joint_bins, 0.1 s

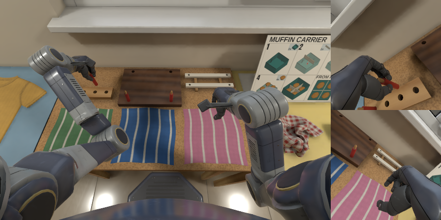R joints 55 21 -67 138 9 -110 23, 367 -177 154, 0 0 -100, 100 -1 0, 23, tips 15 20 125, 15 74 125, 6 44 74, -10 40 66, -21 39 60. L joints -8 37 40 92 -3 -86 -32, 563 330 113, 6 0 -100, -100 -4 -6, 8, tips 15 -35 124, 23 -57 125, 6 -60 125, -10 -42 58, -22 -42 52. Torso joints 538. Base. Head 0 60. Camera 100 0 622, 50 0 -87, 0 -100 0

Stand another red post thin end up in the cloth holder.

128 128 128 128 128 128 128 63 128 128 128 128 128 128 128 128 128 128 128 128 128 128 128 115 128 128 128 119 133 141 0 128 128 128 128 128 128 128 128 128 128 128 128 128 128 128 128 128 128 128 128 128
